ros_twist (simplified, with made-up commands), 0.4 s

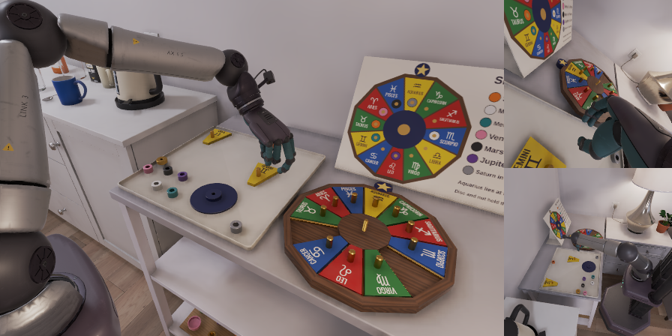R 569 -25 88, -1 -1 -100, 10 -99 1, 26, tips 15 26 124, 24 67 125, 6 67 126, -10 40 66, -21 39 60. Base. Camera 133 -420 462, 56 62 -55, 73 -69 -3

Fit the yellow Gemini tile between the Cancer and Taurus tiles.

twist: {linear: {x: 0.017, y: 0.104, z: -0.037}, angular: {x: 0.01, y: -0.01, z: 0.23}}
gripper: {position: 0.026}
thumb: {thumb_x: 0.000, thumb_y: 0.000, thumb_z: 0.000}
index: {index_x: 0.000, index_y: 0.000, index_z: 0.000}
middle: {middle_x: 0.000, middle_y: 0.000, middle_z: 0.000}
ring: {ring_x: 0.000, ring_y: 0.000, ring_z: 0.000}
little: {little_x: 0.000, little_y: 0.000, little_z: 0.000}
cmd_vel: {linear: {x: 0.000, y: 0.000}, angular: {z: 0.000}}
